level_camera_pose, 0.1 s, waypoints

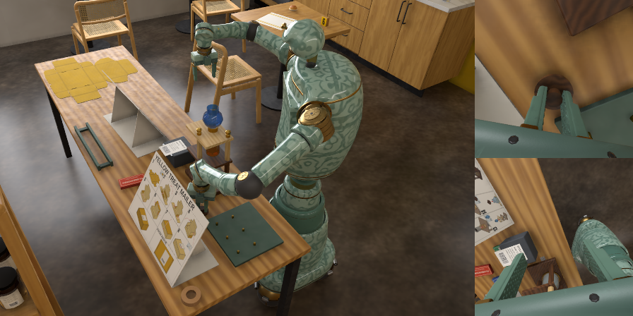R -113 944 1679, 0 100 0, 91 0 42, 79. L -95 1263 1152, 1 100 -1, 99 -1 -13, 20. Base. Camera 1292, 3 65 76, 100 -4 0
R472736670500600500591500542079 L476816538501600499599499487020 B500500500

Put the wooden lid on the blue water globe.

R472736670500600500590500544079 L476801538500600499599500487014 B500500499
